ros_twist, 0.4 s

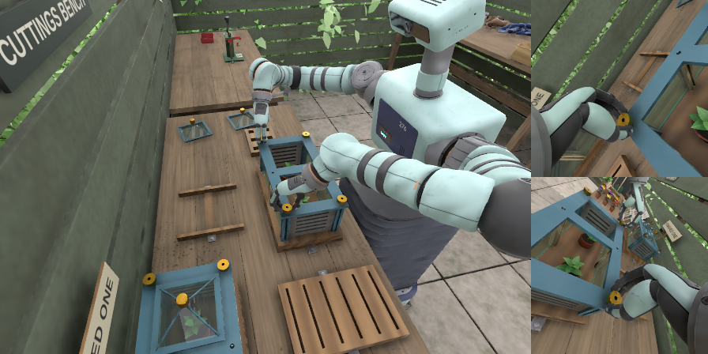R 476 -154 170, 0 0 -100, 38 93 0, 21, tips 12 22 104, 21 55 106, 5 56 105. L 475 148 170, 0 0 -100, -98 21 0, 21, tips 13 -23 105, 21 -57 106, 5 -57 105. Base. Camera 615 562 690, -14 -71 -69, -98 21 -1

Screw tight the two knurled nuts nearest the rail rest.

right_twist: {linear: {x: 0.003, y: -0.002, z: -0.001}, angular: {x: -0.02, y: -0.02, z: 2.14}}
right_gripper: {position: 0.027}
right_thumb: {thumb_x: 0.000, thumb_y: -0.005, thumb_z: 0.001}
right_index: {index_x: 0.001, index_y: 0.014, index_z: 0.001}
right_middle: {middle_x: 0.000, middle_y: 0.007, middle_z: 0.001}
left_twist: {linear: {x: 0.004, y: -0.004, z: 0.000}, angular: {x: 0.00, y: -0.01, z: 2.13}}
left_gripper: {position: 0.026}
left_thumb: {thumb_x: 0.000, thumb_y: 0.006, thumb_z: 0.000}
left_index: {index_x: 0.001, index_y: -0.008, index_z: 0.001}
left_middle: {middle_x: 0.000, middle_y: -0.009, middle_z: 0.000}
cmd_vel: {linear: {x: 0.000, y: 0.000}, angular: {z: 0.000}}
